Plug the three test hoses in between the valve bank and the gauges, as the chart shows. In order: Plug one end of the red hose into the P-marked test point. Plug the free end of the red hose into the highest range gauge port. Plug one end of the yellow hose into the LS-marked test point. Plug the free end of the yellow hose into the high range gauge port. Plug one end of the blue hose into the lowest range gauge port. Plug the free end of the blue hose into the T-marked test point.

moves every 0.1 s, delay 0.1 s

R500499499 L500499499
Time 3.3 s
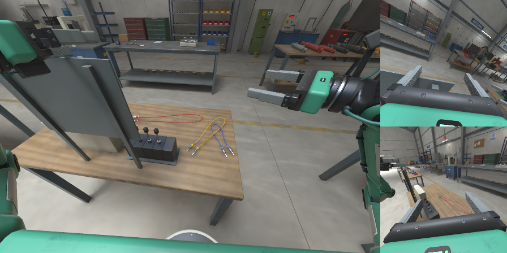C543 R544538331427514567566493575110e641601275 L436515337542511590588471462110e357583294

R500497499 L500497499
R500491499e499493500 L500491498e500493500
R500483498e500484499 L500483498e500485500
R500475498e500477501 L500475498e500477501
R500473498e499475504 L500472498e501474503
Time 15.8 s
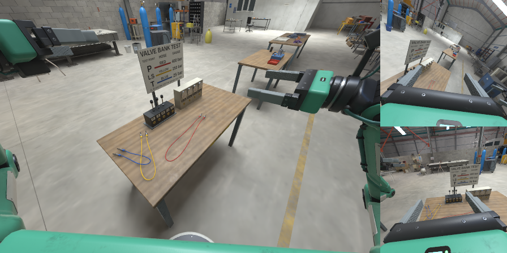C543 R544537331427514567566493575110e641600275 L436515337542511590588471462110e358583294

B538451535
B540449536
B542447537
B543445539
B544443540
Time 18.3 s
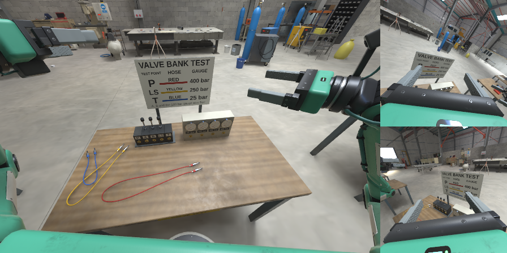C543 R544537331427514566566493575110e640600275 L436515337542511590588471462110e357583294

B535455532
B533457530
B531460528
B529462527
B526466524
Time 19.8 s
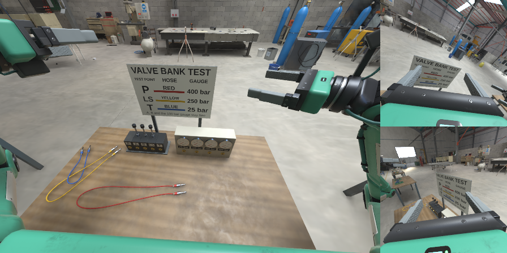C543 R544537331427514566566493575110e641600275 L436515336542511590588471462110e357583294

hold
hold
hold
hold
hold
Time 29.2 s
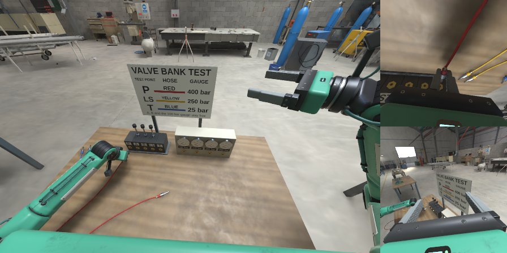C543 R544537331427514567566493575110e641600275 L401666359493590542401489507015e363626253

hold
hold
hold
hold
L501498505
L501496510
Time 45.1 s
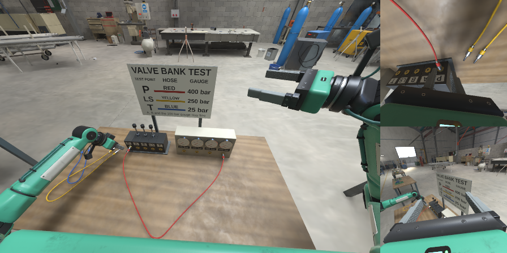C543 R544537331427514566566493575110e641600275 L390655371525589537415502553035e355613260

L459525502501503502500
L471522501501503501500
L482516501
L491509500
L497503499500500501500
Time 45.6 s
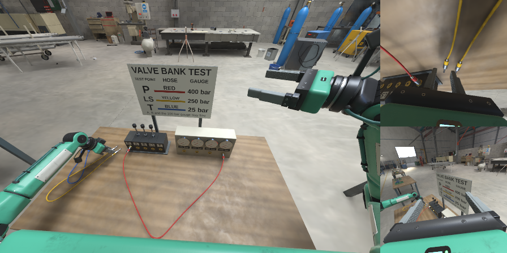C543 R544537331427514567566493575110e641600275 L376665372526589537417500557035e355613258

hold
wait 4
L501498499
hold
hold
L503508504500499500500
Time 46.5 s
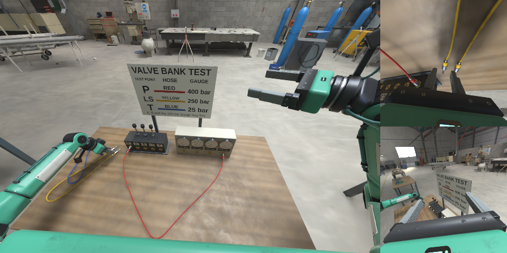C543 R544537331427514567566493575110e641600275 L376665372525590537418500557035e354613258

L505516508
L505520507500499500500
L502517503
L501511500
L500505499
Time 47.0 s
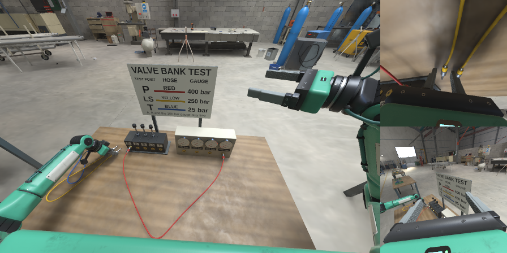C543 R544537331427514567566493575110e641600275 L377673375525590537417500556035e358617261

L500502499
hold
hold
L500498500500500500466
hold
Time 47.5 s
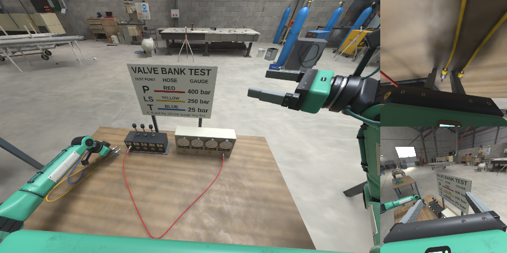C543 R544537331427514567566493575110e641600275 L377674375525590537417500556022e359618261

hold
hold
L500497498
L500489498
L499479497
L498472496
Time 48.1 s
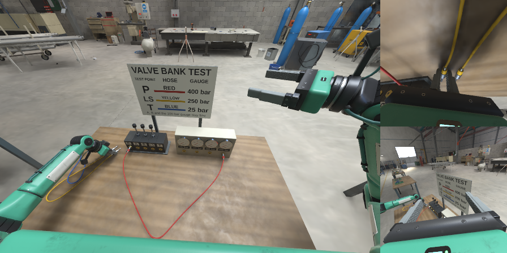C543 R544537331427514567566493575110e641600275 L377670375525590537417500555015e357616261

L498471496
L499480497
hold
hold
hold
L501492494500498500500
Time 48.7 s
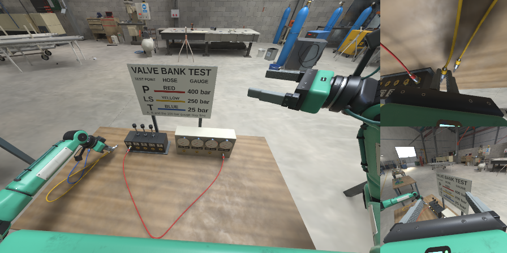C543 R544537331427514567566493575110e641600275 L376663374525590537417500556015e355613260

L503485487500496500500
L510480478500494501500
L520480473500492501500
L531485472500490501500
L540493474500490500500e501505486
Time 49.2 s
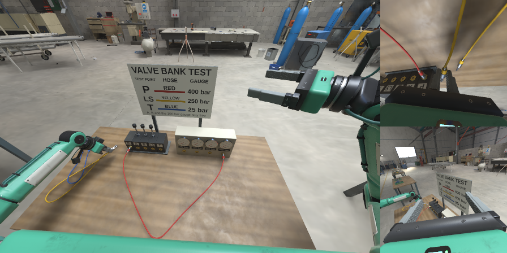C543 R544537331427514566566493575110e641600275 L382655365520590539412499547015e350607251

L546498477500490500500
L548499481500490500500
L549499485500490501500
L550499488500490501500
L551498491500491501500
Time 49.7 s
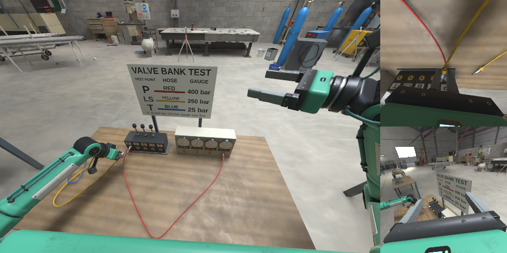C543 R544537331427514567566493575110e641600275 L406655355511590542405498530015e356617251

L551499493500491500500
L551502497499490500500
L549506502499490500500
L543513508500493500500
L533519511500495500500
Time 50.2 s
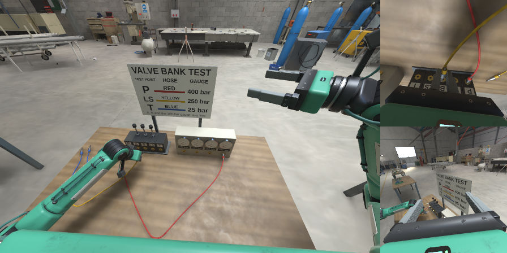C543 R544537331427514567566493575110e641600275 L431657354504590543401498513015e373633262

L520519511
L509515509
L502507505501500500500
L500502502
hold
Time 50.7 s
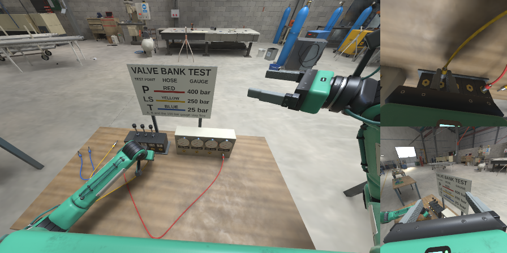C543 R544537331427514567566493575110e641600275 L439664358502590543400498510015e380637265

hold
hold
hold
L499499499
L498499499
hold
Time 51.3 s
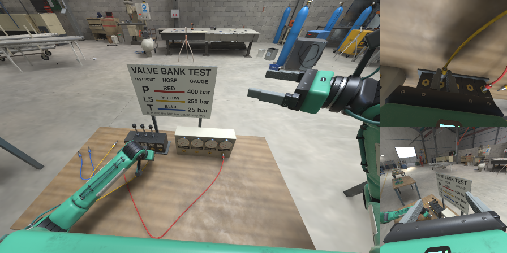C543 R544537331427514567566493575110e641600275 L439664358502590543401498510015e379637265

hold
hold
L501500506
L501500512500499500500
L501500513
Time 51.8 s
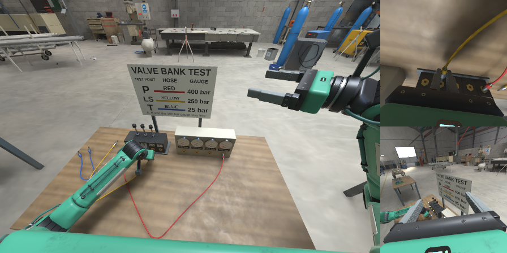C543 R544537331427514567566493575110e641600275 L439665361502590543400498509015e381638267

L501500511
L501499512
L501499513
L501499515
L501500515
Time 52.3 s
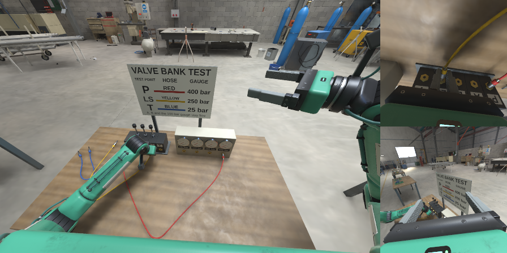C543 R544537331427514567566493575110e641600275 L439665368502590543400498509015e384638272

L501500515
L501499515501500500500
L501499512
L500499506
L500499502
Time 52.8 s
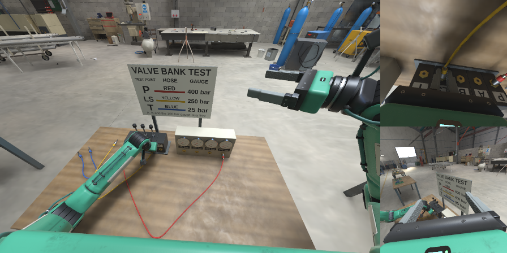C543 R544537331427514567566493575110e641600276 L440665372501591541400497509015e386637276

L500499498
L500499497
hold
hold
hold
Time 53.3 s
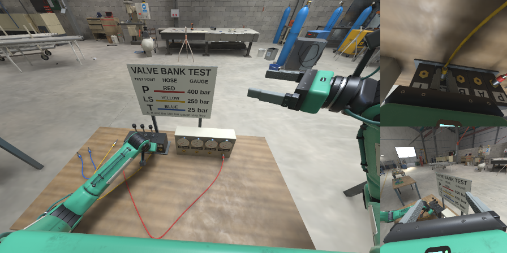C543 R544537331427514567566493575110e641600275 L440665371501590543400497509015e385638274

hold
hold
L500499498500500500515
L500499498500500500514
hold
hold
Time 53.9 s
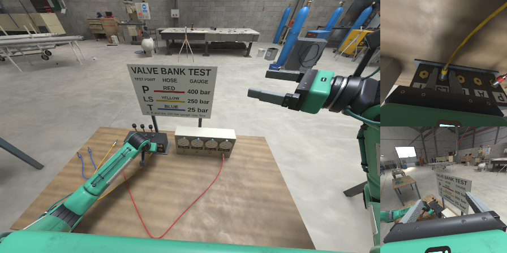C543 R544537331427514567566493575110e641600275 L440665371501590543400497509029e385638274

L499498498
L498490494
L496479489
L488470487501500500500
L478467489501501499506
